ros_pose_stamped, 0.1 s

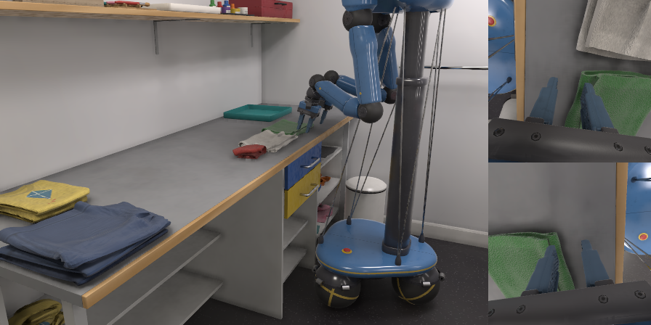R 327 -104 844, 27 0 -96, -96 -1 -27, 34. L 327 114 844, 27 1 -96, 96 0 27, 34. Base. Camera -326 1975 1273, 44 -85 -29, -89 -46 -2
right_pose: {position: {x: 0.3268, y: -0.1043, z: 0.8442}, orientation: {x: -0.703, y: 0.698, z: -0.098, w: 0.097}}
right_gripper: {position: 0.0337}
left_pose: {position: {x: 0.3266, y: 0.1142, z: 0.8437}, orientation: {x: 0.702, y: 0.699, z: 0.098, w: 0.093}}
left_gripper: {position: 0.0342}
base: {forward: 0.0000, left: 0.0000, turn_left: 0.000}

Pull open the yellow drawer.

right_pose: {position: {x: 0.3201, y: -0.1043, z: 0.8587}, orientation: {x: -0.700, y: 0.694, z: -0.119, w: 0.118}}
right_gripper: {position: 0.0367}
left_pose: {position: {x: 0.3198, y: 0.1142, z: 0.8582}, orientation: {x: 0.698, y: 0.696, z: 0.123, w: 0.118}}
left_gripper: {position: 0.0372}
